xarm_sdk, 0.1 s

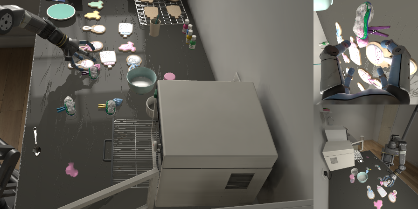R 617 -18 37, 50 -47 -73, 11 87 -48, 91, tips 0 -52 124, 52 0 123, 0 52 123, -52 0 123. Camera -239 -932 1102, 58 36 -73, 60 -80 8
arm.set_servo_cartesian([616.8, -17.5, 37.1, -146.6, 29.0, -169.7])
arm.set_gripper_position(615)
arm.move_thumb(0.0, -52.4, 123.5)
arm.move_index(52.1, 0.0, 123.1)
arm.move_middle(0.0, 52.3, 123.2)
arm.move_ring(-52.4, 0.0, 123.2)

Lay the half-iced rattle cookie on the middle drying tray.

arm.set_servo_cartesian([614.4, -15.2, 36.1, -146.5, 29.1, -169.7])
arm.set_gripper_position(548)
arm.move_thumb(0.0, -47.5, 123.5)
arm.move_index(47.2, 0.0, 123.1)
arm.move_middle(0.0, 47.3, 123.2)
arm.move_ring(-47.4, 0.0, 123.2)
